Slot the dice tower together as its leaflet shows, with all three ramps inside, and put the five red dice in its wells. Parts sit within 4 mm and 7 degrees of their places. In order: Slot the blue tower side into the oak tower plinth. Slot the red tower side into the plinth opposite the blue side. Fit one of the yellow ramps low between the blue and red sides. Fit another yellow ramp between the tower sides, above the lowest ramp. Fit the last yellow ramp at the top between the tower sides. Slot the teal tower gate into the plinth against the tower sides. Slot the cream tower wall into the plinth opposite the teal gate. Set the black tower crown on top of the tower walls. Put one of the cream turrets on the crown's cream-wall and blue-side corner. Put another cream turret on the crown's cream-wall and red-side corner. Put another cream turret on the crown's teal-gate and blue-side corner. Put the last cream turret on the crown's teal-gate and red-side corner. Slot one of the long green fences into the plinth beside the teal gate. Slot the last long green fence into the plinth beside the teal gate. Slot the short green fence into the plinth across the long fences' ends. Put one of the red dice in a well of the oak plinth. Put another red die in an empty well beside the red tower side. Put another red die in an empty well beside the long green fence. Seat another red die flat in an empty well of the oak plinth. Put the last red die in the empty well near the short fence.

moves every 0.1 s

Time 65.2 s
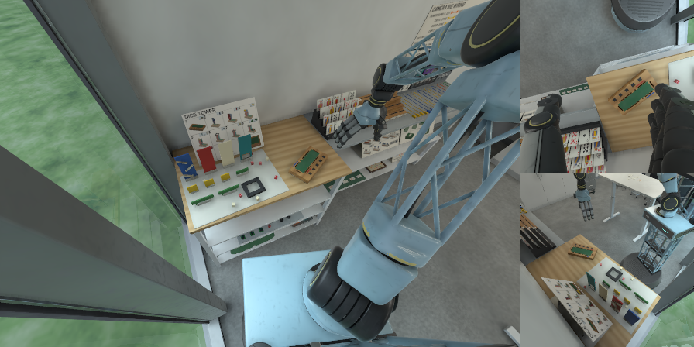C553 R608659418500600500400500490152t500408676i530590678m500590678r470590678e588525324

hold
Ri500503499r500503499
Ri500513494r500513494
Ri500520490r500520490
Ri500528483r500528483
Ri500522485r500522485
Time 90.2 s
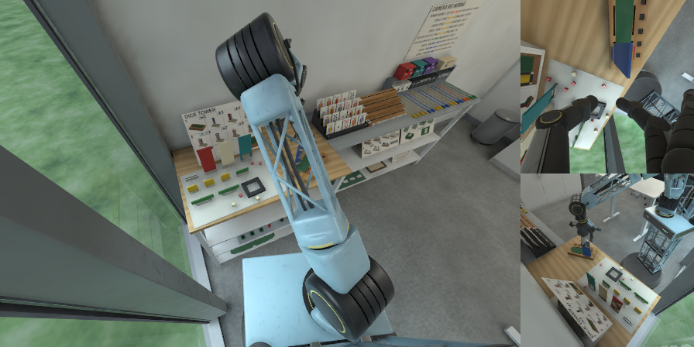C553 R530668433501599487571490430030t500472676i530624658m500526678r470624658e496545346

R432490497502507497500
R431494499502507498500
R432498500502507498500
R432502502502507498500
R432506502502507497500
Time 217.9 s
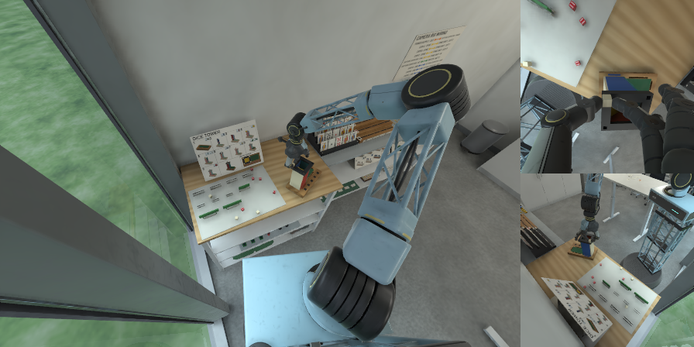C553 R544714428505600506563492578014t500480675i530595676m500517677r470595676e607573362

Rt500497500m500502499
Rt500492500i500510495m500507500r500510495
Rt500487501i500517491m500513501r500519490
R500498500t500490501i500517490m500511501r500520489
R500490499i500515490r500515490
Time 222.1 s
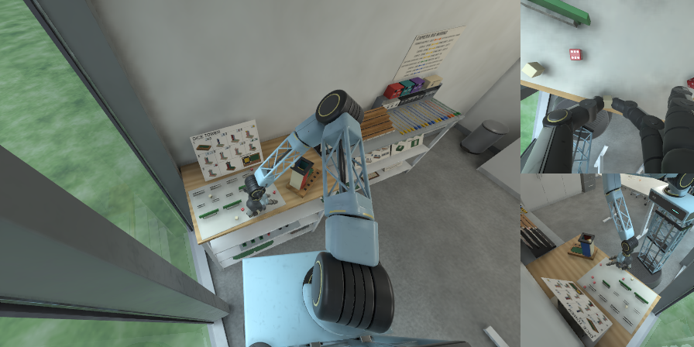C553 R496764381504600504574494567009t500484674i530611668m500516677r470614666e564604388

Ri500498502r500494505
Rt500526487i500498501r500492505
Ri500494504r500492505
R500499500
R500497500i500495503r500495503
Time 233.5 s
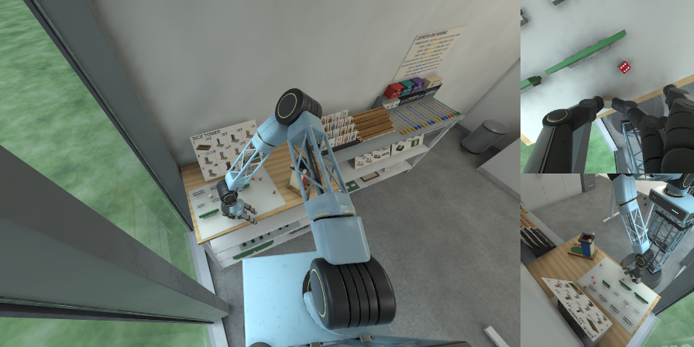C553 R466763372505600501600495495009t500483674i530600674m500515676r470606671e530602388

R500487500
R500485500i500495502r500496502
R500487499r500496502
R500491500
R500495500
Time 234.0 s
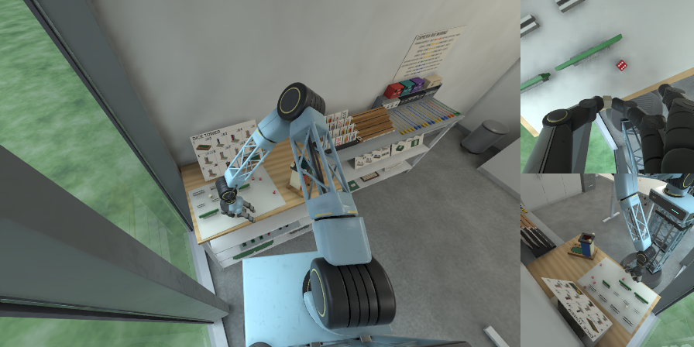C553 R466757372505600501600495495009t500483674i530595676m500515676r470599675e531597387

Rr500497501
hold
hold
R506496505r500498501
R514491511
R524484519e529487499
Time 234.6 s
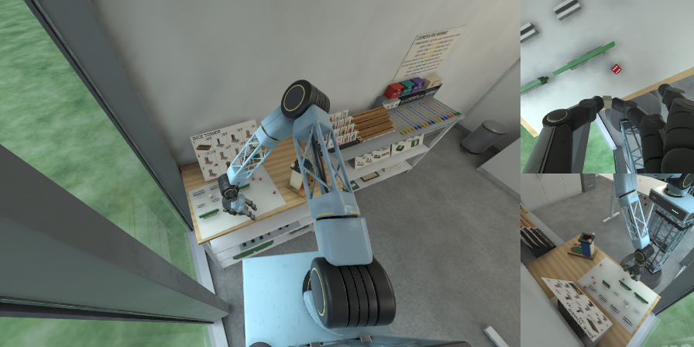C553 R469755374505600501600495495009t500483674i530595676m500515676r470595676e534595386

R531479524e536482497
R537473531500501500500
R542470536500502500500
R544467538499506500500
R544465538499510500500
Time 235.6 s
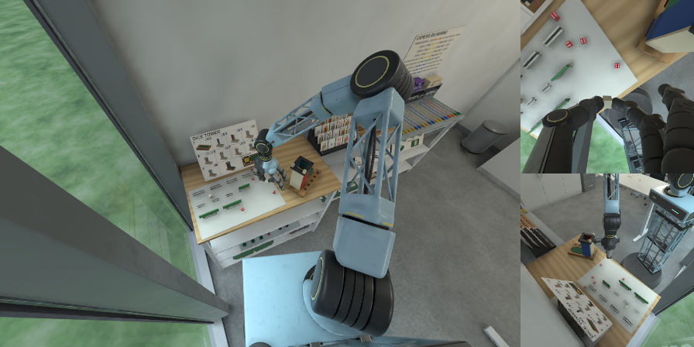C553 R510721410505600500595496469009t500483674i530595676m500515676r470595677e576570373

R544466538500512500500
R546469538500513500500
R547472539500513500500
R550478539500514500500
R551485539500514500500
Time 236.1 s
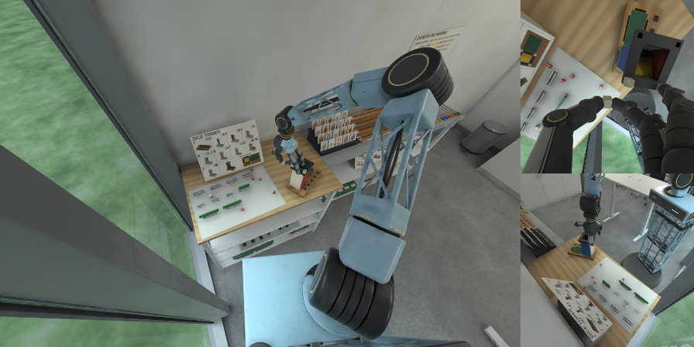C553 R534707429504600499585496448009t500483674i530595676m500515676r470595677e592566365

R552493537500513500500
R550500534500510500500
R543506528500506500500
R534509522
R523508514
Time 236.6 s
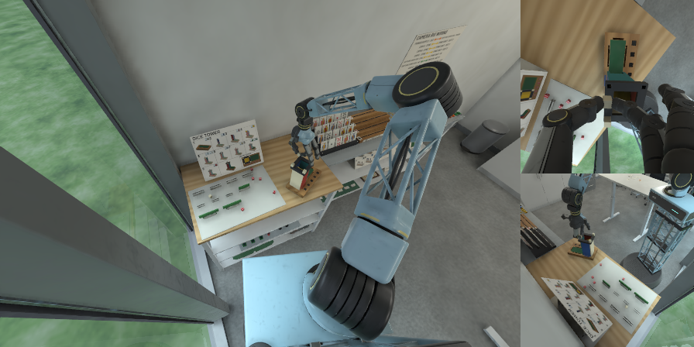C553 R555709444503600497578496438009t500483674i530595676m500515676r470595677e602573364

R514506509
R507504504
R503502502
hold
hold
R500499500501501500500
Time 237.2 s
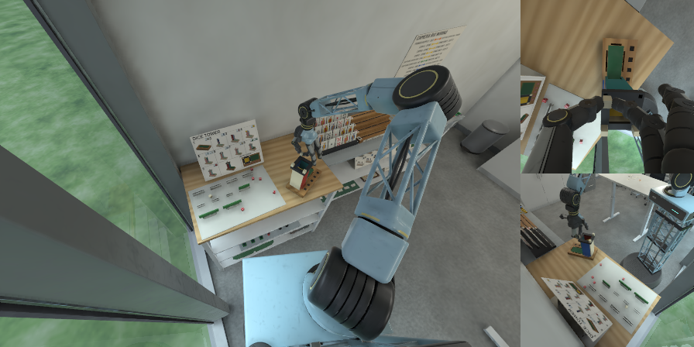C553 R558710446503600498578496438009t500483674i530595676m500515676r470595677e604575365

hold
R500500500t500526487m500458474
hold
hold
R499500500
R498502500500500499500
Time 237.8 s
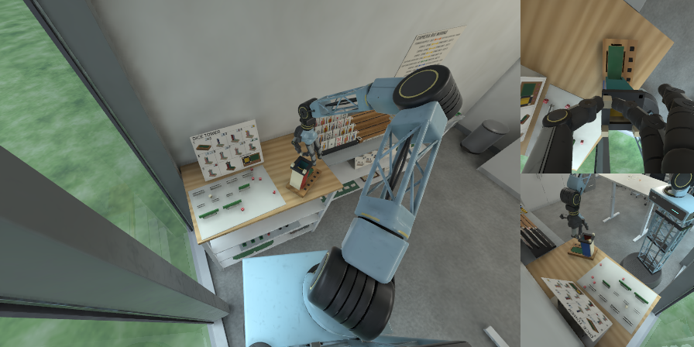C553 R558710446503600498578496437009t500483674i530595676m500515676r470595677e604575365

R497504501500500498500
R498505501
R499504500
R500505499
R500506499
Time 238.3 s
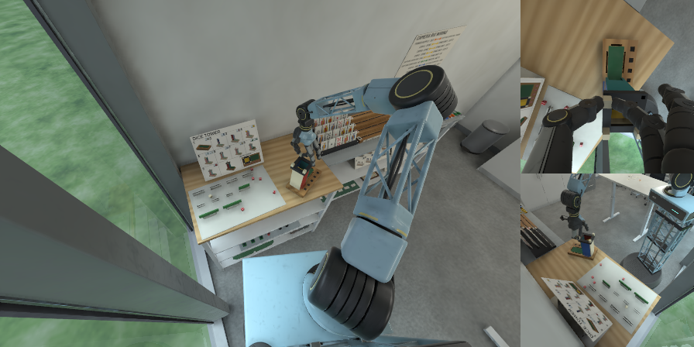C553 R557712446505600498578495437009t500483674i530595676m500515676r470595677e602576366

R500507500
R500505500
hold
hold
hold
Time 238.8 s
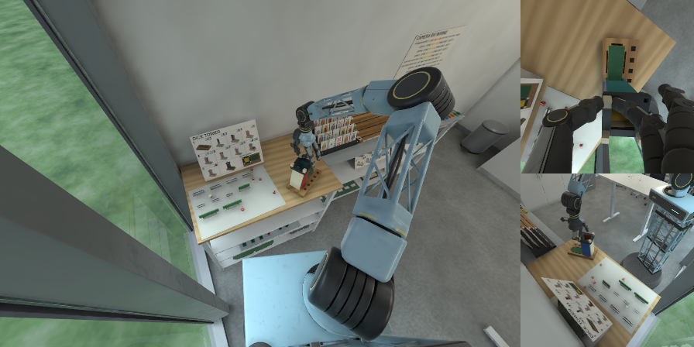C553 R557714446505600498578495437009t500483674i530595676m500515676r470595677e602577367

Rt500514494m500477489
Rt500501500m500499500
Rt500499500m500501500
hold
Rt500499499
Rm500500499
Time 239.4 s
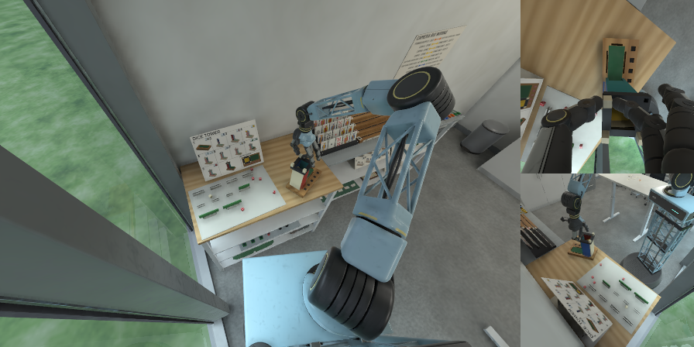C553 R557714446505600498578495437014t500481675i530595676m500518677r470595677e602577367

Rt500495500i500502499m500504500r500502499
Rt500489500i500515492m500510500r500516491
Rt500487501i500517491m500513501r500519489
R500499500i500516490m500509501r500519488
R500491500t500495501i500515489r500515489
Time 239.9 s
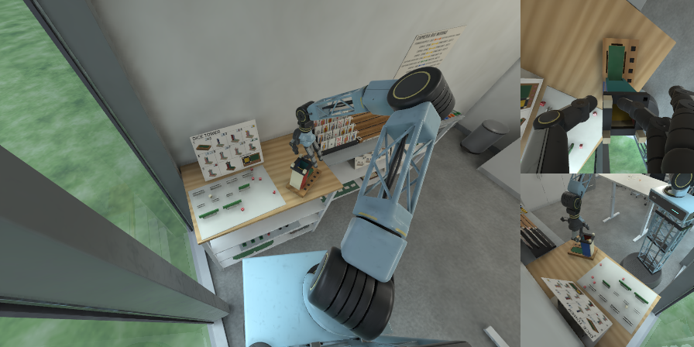C553 R557714446505600498578495437036t500469675i530610668m500529678r470612667e602577367

R497484499i500513490r500512491
R486482495500502500500i500509494
R471487491500505500500i500505496r500504497
R453494488500512500500i500502498r500501499
R442502485500519500500
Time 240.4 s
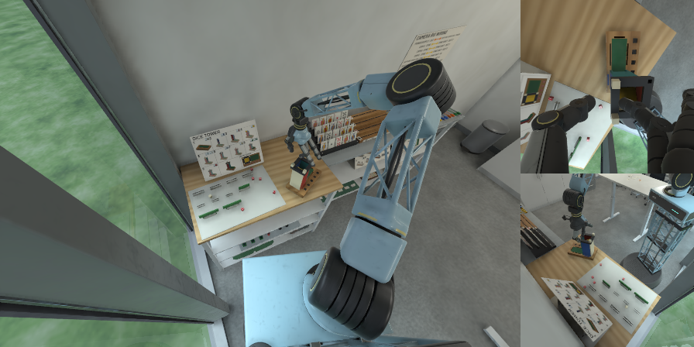C553 R547708443505600498572495431039t500467676i530623658m500530678r470624657e596571366

R437508483499523500500
R437512482499523501500i500501499r500502498
R438515483499522501500
R440518483500522500500
R440521483500521500500
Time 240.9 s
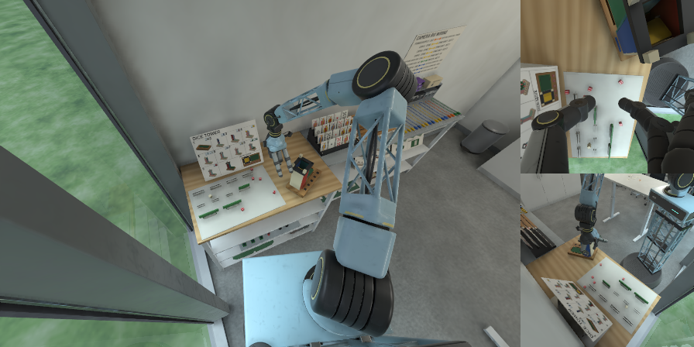C553 R516714434503600496540495408039t500467676i530624657m500530678r470623659e575571374

R440522484500521500500
R441524484500521501500
R442525484500521501500
R442527483500520501500
R443527484500520501500
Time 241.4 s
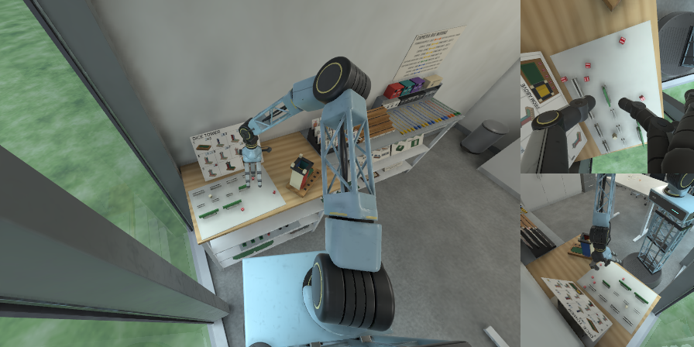C553 R486727426501600494504494400039t500467676i530624657m500530678r470623659e552577381

R443528483500520501500
R444529484500521501500
R443529484500521501500e445519502
R443529483500521500500e444519499
R443528483501521500500
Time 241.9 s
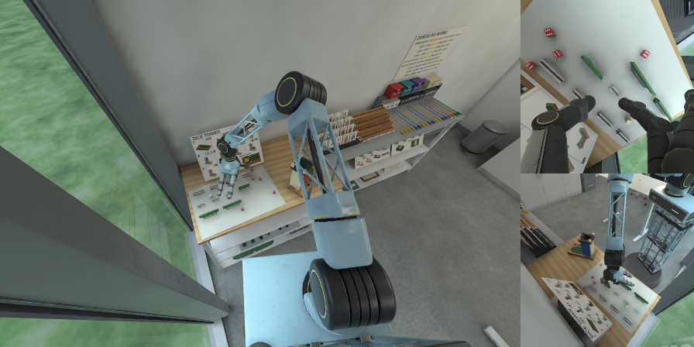C553 R457742418499600493467493406039t500467676i530624657m500530678r470623659e526587383

R443527483501520501500
R446525484501517501500
R449522485501512501500
R456519486500506501500
R465514489500502501500
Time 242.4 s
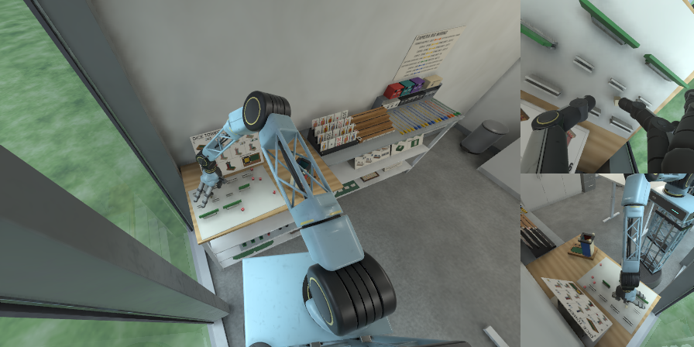C553 R431754410497600494444494418039t500467676i530624657m500530678r470623659e503599380

R477509493
R485505495
R493503497
R497501499
hold
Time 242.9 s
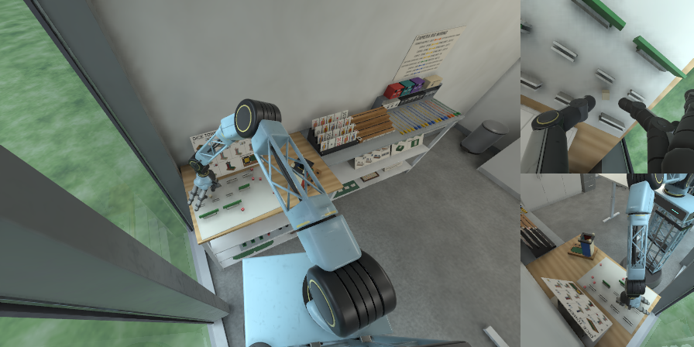C553 R423757407496600495444494418039t500467676i530624657m500530678r470623659e497603379

hold
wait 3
R500505500500501499500t500503500m500497500r500502498
R500510501500502499500t500507500m500493500
R500515500500503499500t500510500m500490500
R500515501t500511500m500489500
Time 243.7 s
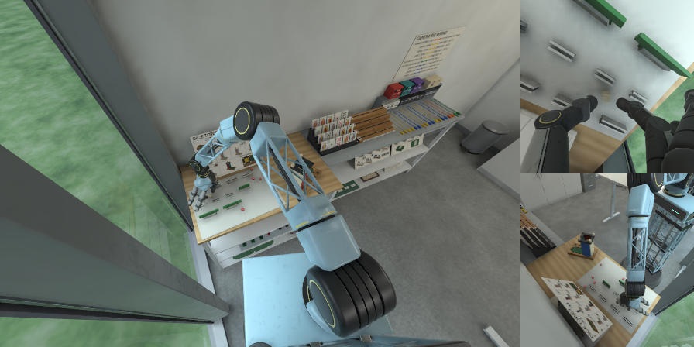C553 R423761408497600495442494419028t500473676i530624657m500524678r470622659e496606379

R500512500t500502500m500499500
R500507501t500508498i500498502m500488496r500501499
R501503500t500501500i500501500m500499500r500503497
Rt500504500m500497501r500503497
Rt500505498i500499501m500494498r500503498
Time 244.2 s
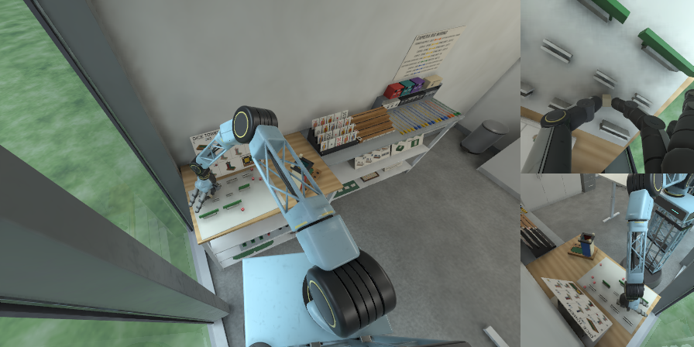C553 R423764408497600495441494419015t500479675i530625656m500517678r470621660e495609379

Rt500516493i500494505m500475488r500499500
Rt500526487i500493506m500461477r500495504
Rt500527486i500492506m500461476r500492506
Rt500527487i500492506m500461477r500492506
Ri500492506r500492506
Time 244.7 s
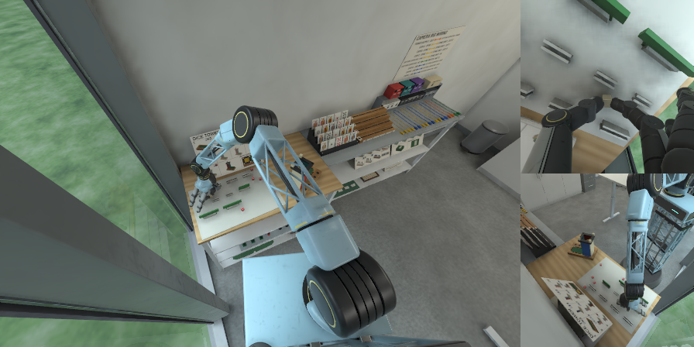C553 R423764408497600495441494419009t500482674i530616664m500515676r470615665e495609379

Ri500492505r500492505
Ri500492505m500460476r500492505
R500499500i500492505r500492505
R500497500i500492505r500492505
R500491500i500492505r500492505
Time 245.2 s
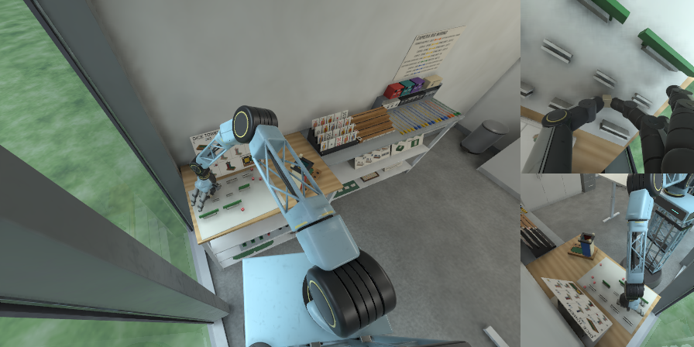C553 R423764408497600495441494419009t500483674i530604672m500515676r470603672e495608379

R501487500i500493504r500494503
R501485500
R500486500e502488498
R499490500r500498500e500492498
R500495500e500496499
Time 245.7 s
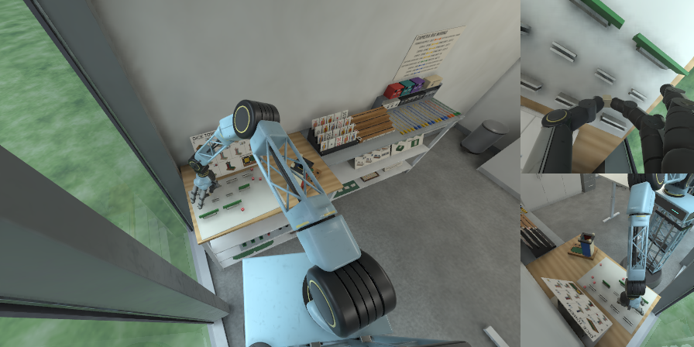C553 R423757408497600495441494419009t500483674i530597676m500515676r470597676e496603378

Ri500499500r500498501e500499500
hold
hold
Ri500498500
hold
R504497500
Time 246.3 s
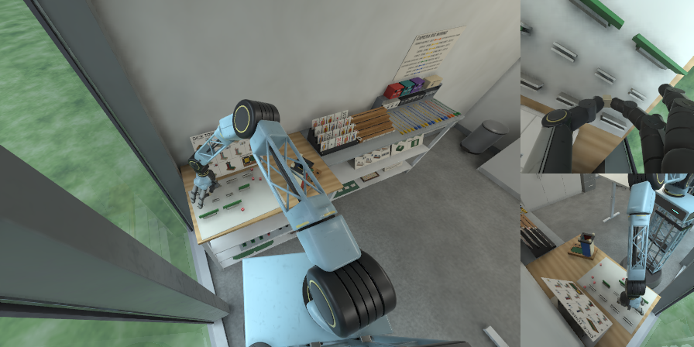C553 R423757408497600495441494419009t500483674i530594676m500515676r470595676e496603378

R512494501
R524488504
R536483507
R548477508
R556472509499501500500
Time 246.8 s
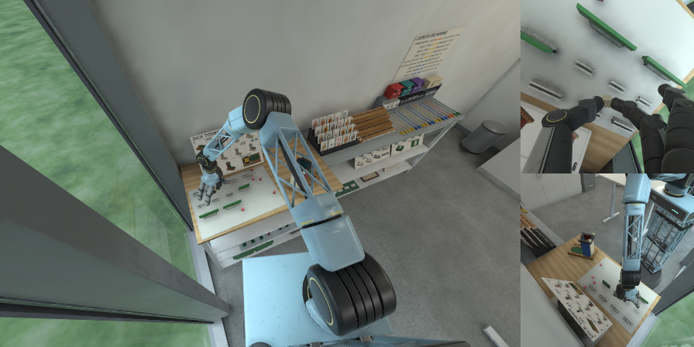C553 R437751410497600495441494419009t500483674i530594676m500515676r470595676e506594380

R561469510
R562469511e550466500
R562468511499500500500e549467497
R561467511e550468494
R561466511e551469492
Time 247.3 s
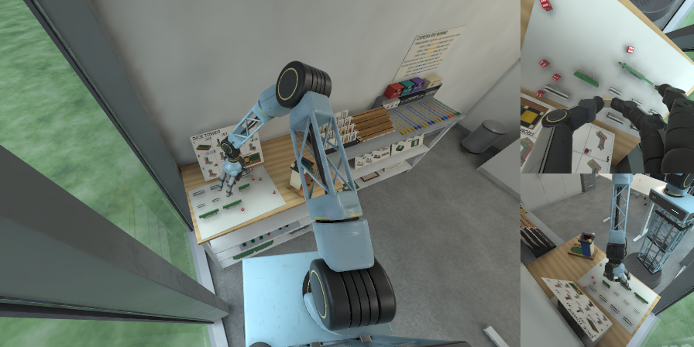C553 R467735415496600495441494420009t500483674i530594676m500515676r470595676e531575379

R561467510e551473491
R560467511e550474488
R561467511499501500500e549476486
R561467511
R562468511
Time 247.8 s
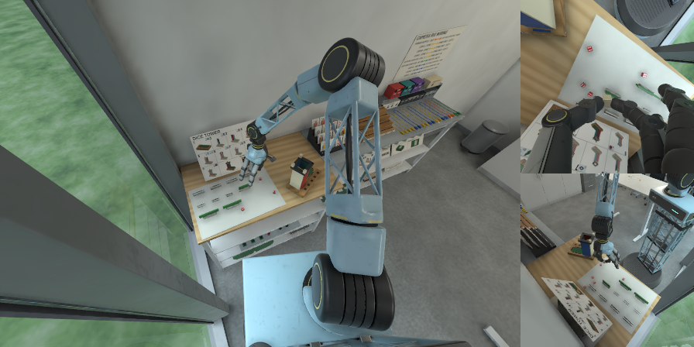C553 R498718421496600495440493420009t500483674i530594676m500515676r470595676e556561372

R562471511
R563473512
R565477512498501500500
R566482512
R567488512
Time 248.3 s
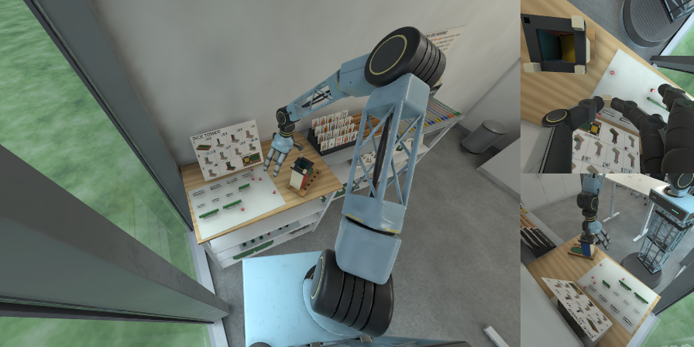C553 R530705427496600493439492421009t500483674i530594676m500515676r470595676e579555363

R568493512
R567500511
R565506511
R557510510
R547512508
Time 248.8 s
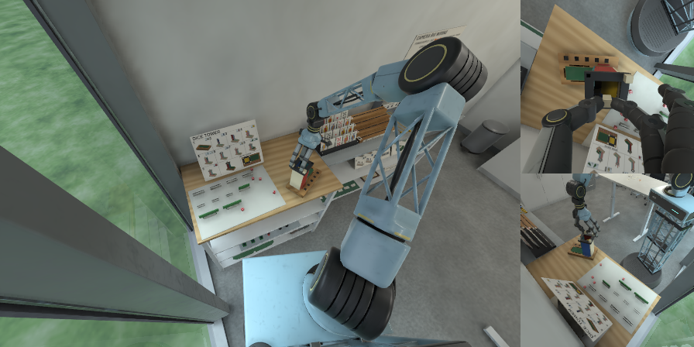C553 R562705432495600493440491421009t500483674i530594676m500515676r470595676e598559357

R534511505
R521510503
R510507502
R504504501500501500500
hold
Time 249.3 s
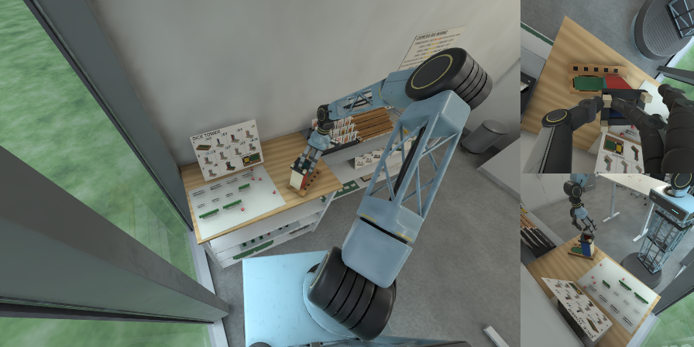C553 R573710434495600493439491421009t500483674i530594676m500515676r470595676e603563357

hold
hold
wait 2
R500500500
hold
hold
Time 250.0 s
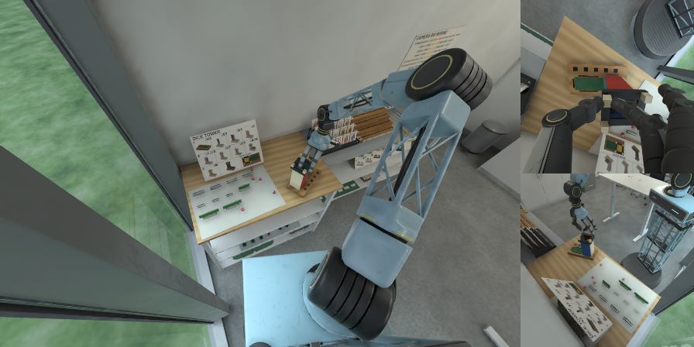C553 R573710434495600493439491421009t500483674i530594676m500515676r470595676e603563357

R499501500500499499500
R498502500500499498500
R498503501
R498504501500500498500
R500505500500500499500
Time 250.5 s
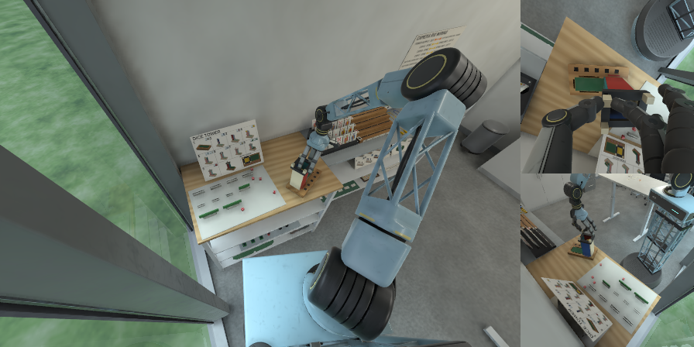C553 R572711434498600493439493421009t500483674i530594676m500515676r470595676e601563359

R500505499
R500505499
R500506500
R500505500
hold
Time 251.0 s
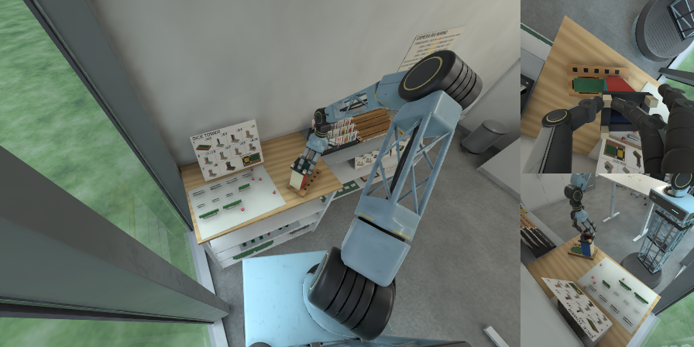C553 R572714434498600493439493421009t500483674i530594676m500515676r470595676e601565360

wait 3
Rt500520491m500469484
Rt500507498m500489496
Rt500499500m500499500
Rm500500499
Rt500499499m500500499
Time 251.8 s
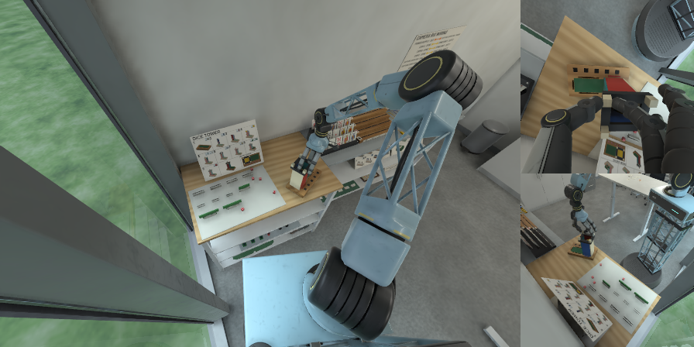C553 R572714434498600493439493421013t500481675i530594676m500517677r470595676e601565360

Rm500500499
Rt500497500i500502499m500502500r500502499
Rt500493501i500511495m500507501r500511494
Rt500491502i500520489m500508501r500517491
R500499500t500494502m500506501r500517490
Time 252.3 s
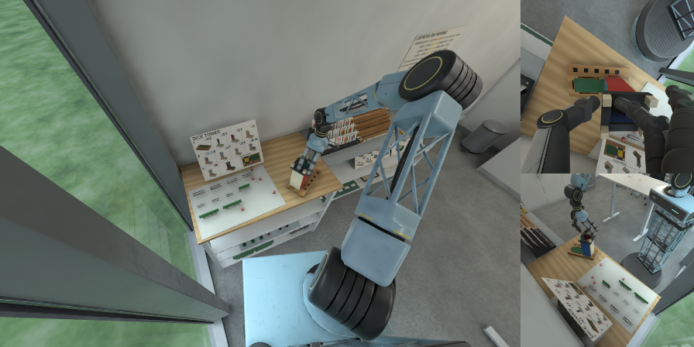C553 R572714434498600493439493421026t500474675i530608669m500524678r470607670e601565360

R500491500t500497501i500515490r500516489
R498482500i500512492r500513490e495487494
R489474496i500510493r500510492
R475472490i500506495r500506495
R457480484r500503497
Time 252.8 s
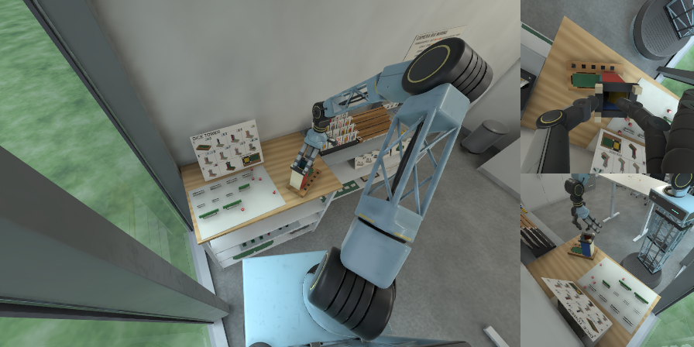C553 R566704432498600493439493421029t500473676i530623659m500525678r470623658e598558357

R444492480i500502498
R436503479500497500500i500504496
R435508480500493501500
R436511480500486502500
R436514480501481504500i500504496
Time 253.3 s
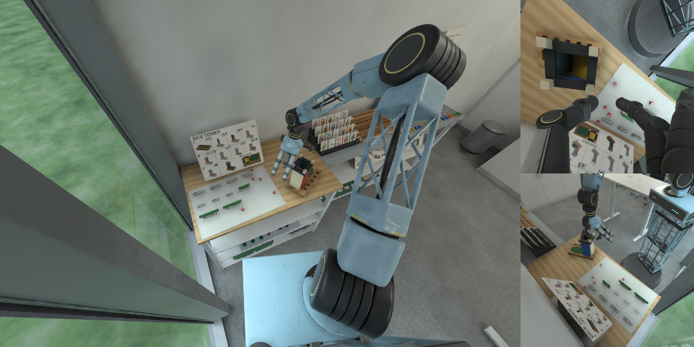C553 R534706422498600493450493414029t500473676i530622660m500525678r470624657e583553360

R436516481501478504500
R437518481501477504500
R437519481500477504500
R438520481500478504500
R439522481500479504500
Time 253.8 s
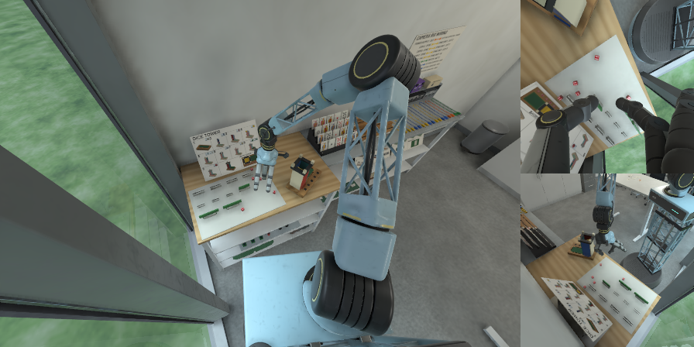C553 R503716412494600492488492401029t500473676i530622660m500525678r470624657e571561369

R439523481500479504500
R439524480499478504500
R440525479499478504500
R441526477499479504500e466531519
R442526477499480504500e463531517
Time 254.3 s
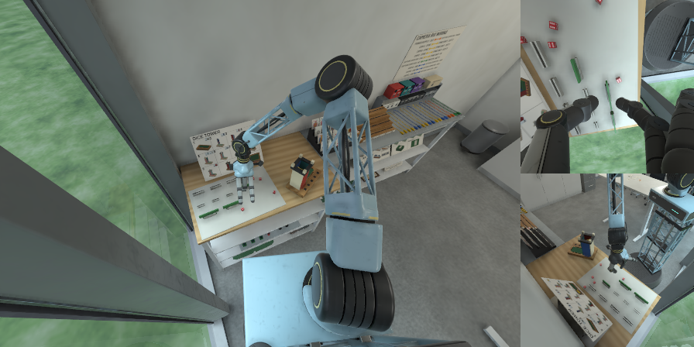C553 R472728401492599488526490404029t500473676i530622660m500525678r470624657e555575380

R442527476499481504500e461532515
R443528475499484503500
R444529473499491502500
R445529472500497501500
R448528472
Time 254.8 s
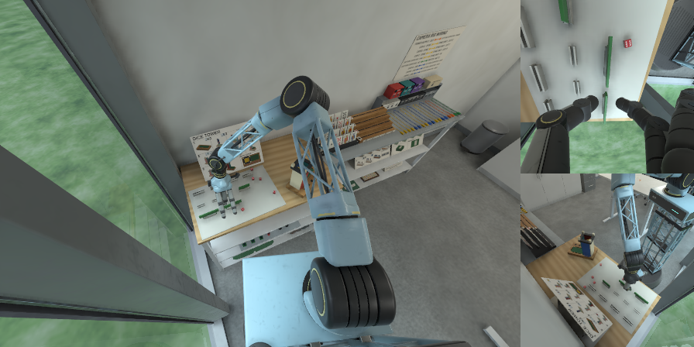C553 R444743388491598484543489411029t500473676i530622660m500525678r470624657e533591385

R452527473
R461523477
R469519481
R480513488
R488509492
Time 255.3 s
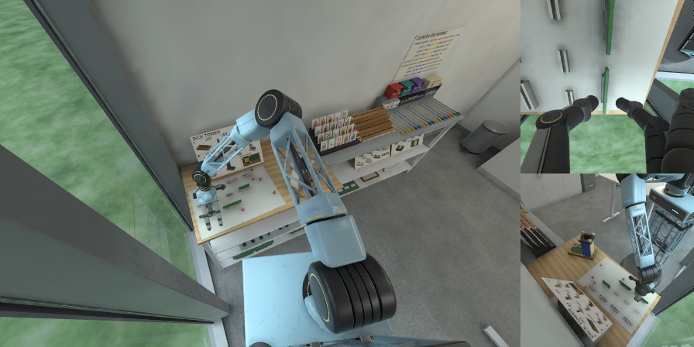C553 R428753378491598484543490410029t500473676i530622660m500525678r470624657e514600384

R494504496
R497502498
hold
hold
hold
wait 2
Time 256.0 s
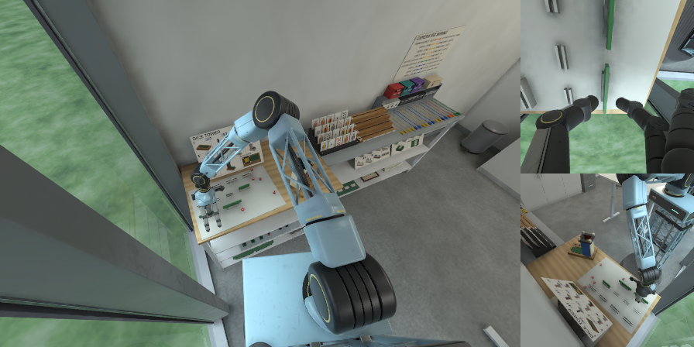C553 R426754378491598485543490410029t500473676i530622660m500525678r470624657e512601384

R501505500t500504500i500503497m500497500
R501510501t500505500m500495500
R501514501t500505500
R500515500500499500500t500505500m500495500
R501512499t500505500m500495500
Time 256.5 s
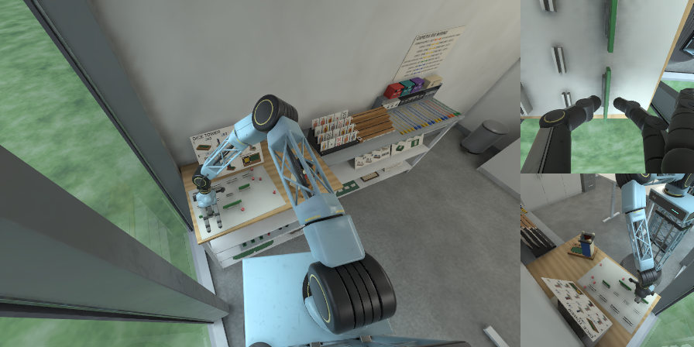C553 R427759378491598484543490411019t500478676i530621660m500520678r470624657e511605384

R500507500t500505500m500495500
Rt500505500m500495500
R500501500t500505500m500495500
Rt500505500m500495500
Rt500505500m500495500
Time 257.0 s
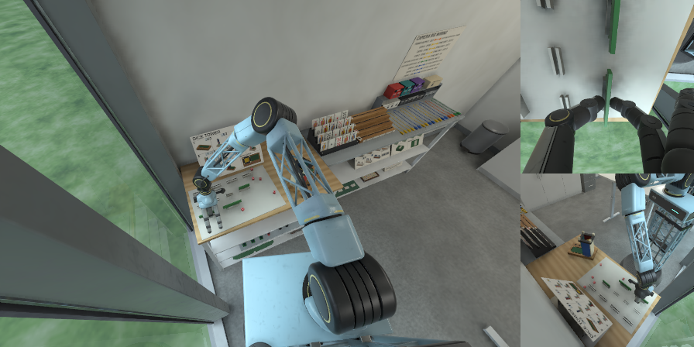C553 R427761378491598484544490411005t500484676i530621661m500513678r470624657e511607384

Rt500505500m500495500
Rt500505498i500503497m500491496r500499501
Rt500515492i500500499m500475486r500495504
Rt500525485i500497503m500460474r500493506
Rt500528483i500494504m500458471r500492506
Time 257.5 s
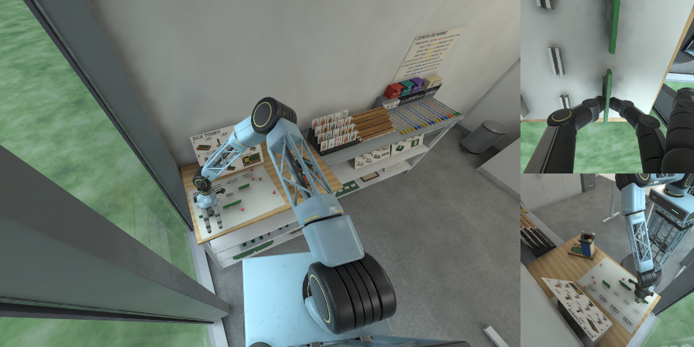C553 R427761378491598484544490411000t500488675i530617663m500510677r470621660e511607384

Rt500528484i500494504m500458472r500492506
R500498500t500527485i500493505r500492506
R500496500i500492505r500492505
R500490500i500492505r500492505
R500484500i500493504r500492505
